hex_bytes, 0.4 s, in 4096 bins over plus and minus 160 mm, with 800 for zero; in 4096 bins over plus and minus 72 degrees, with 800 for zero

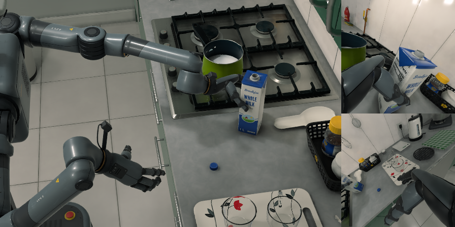R -106 1168 1005, 32 60 73, 74 33 -59, 96, tips 17 -13 122, 29 106 124, 6 107 125, -18 107 121. L 231 1252 1350, 76 51 -41, -48 1 -88, 83, tips 17 3 124, 28 -96 125, 6 -97 125, -17 -97 121. Camera 1379, -2 70 72, 100 3 0

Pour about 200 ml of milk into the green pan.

7FF8007FF8008008000008008008008008008008008008008008008007FF8068028008008007A58017AA8017EC8C88018008C38008158C5800
